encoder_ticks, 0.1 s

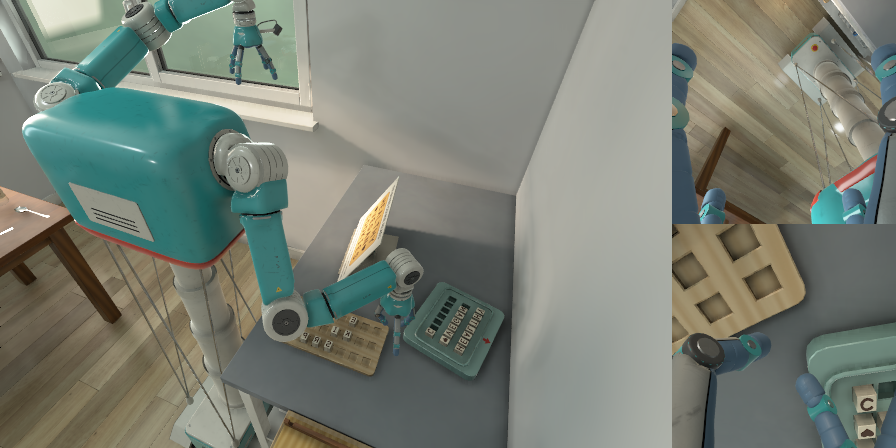R joints -25 14 48 109 28 -103 27, 90 -584 79, -2 0 -100, 31 -95 -1, 28, tips 0 -21 123, 96 0 108, 0 21 123, -96 0 109. L joints 113 23 -63 69 -71 107 -14, 418 -16 568, 0 0 -100, 0 -100 0, 126, tips 0 73 123, 73 0 123, 0 -73 123, -73 0 123. Torso joints 674. Base. Camera -476 -656 894, 70 30 -65, 39 -92 0
1764,2213,2591,3290,2368,877,2360,28,0,-21,123,96,0,108,0,21,123,-96,0,109,3329,2310,1330,2838,1239,3268,1883,126,0,73,123,73,0,123,0,-73,123,-73,0,123,674,0,0,2048

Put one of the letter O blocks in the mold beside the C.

1699,2169,2548,3372,2382,890,2295,28,0,-20,123,96,0,109,0,20,124,-95,0,109,3329,2311,1330,2839,1239,3267,1884,126,0,73,123,73,0,123,0,-73,123,-73,0,123,674,0,0,2048
